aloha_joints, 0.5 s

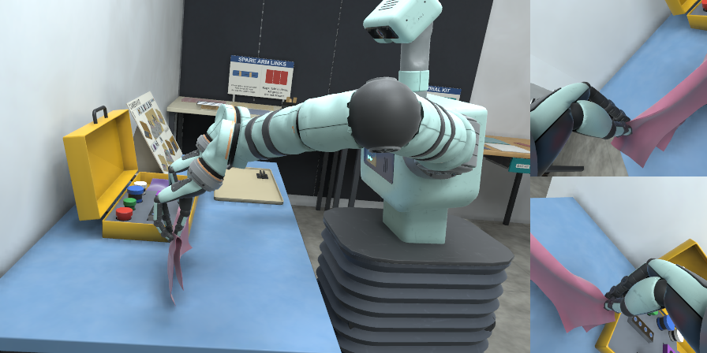R joints 75 21 -52 92 72 -120 111, 552 23 150, 1 0 -100, 100 -3 1, 0, tips 14 33 105, 20 42 105, 3 38 105. L joints 100 70 -98 110 77 -62 92, 558 209 149, -1 0 -100, -100 3 1, 0, tips 12 -32 106, 17 -44 106, 3 -42 106. Torso joints 226. Base. Camera 521 972 488, -15 -95 -28, -99 13 11
[1.748, 1.220, -1.707, 1.921, 1.342, -1.087, 1.603, 0.00, 0.012, -0.032, 0.106, 0.017, -0.044, 0.106, 0.003, -0.042, 0.106, 1.314, 0.360, -0.905, 1.601, 1.261, -2.097, 1.943, 0.00, 0.014, 0.033, 0.105, 0.020, 0.042, 0.105, 0.003, 0.038, 0.105, 0.226, 0.000, 0.000, 0.000]

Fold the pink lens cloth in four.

[1.749, 1.216, -1.705, 1.912, 1.345, -1.086, 1.597, 0.00, 0.014, -0.051, 0.099, 0.016, -0.031, 0.101, 0.004, -0.035, 0.102, 1.319, 0.360, -0.902, 1.593, 1.261, -2.093, 1.935, 0.00, 0.014, 0.051, 0.098, 0.017, 0.032, 0.101, 0.004, 0.033, 0.102, 0.226, 0.000, 0.000, 0.000]
